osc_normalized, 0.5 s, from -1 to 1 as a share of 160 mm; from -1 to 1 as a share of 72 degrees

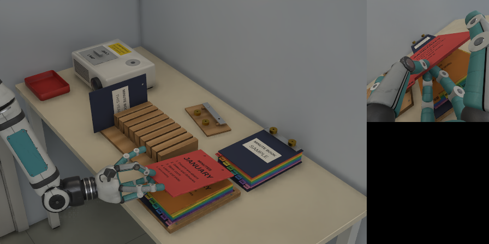R 578 -567 852, 93 -38 -1, -3 -6 -100, 1, tips 0 -8 145, 89 -29 145, 5 6 146, -6 7 147, -89 -29 145. Base. Camera -52 -1415 1756, 54 62 -57, 76 -65 1

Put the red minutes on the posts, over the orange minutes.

[-0.003, -0.008, -0.062, 0.000, 0.000, 0.000, 0.76, 0.000, 0.000, 0.000, 0.000, 0.000, 0.000, 0.000, 0.000, 0.000, 0.000, 0.006, 0.007, 0.000, 0.000, 0.000, 0.000, 0.000, 0.000]
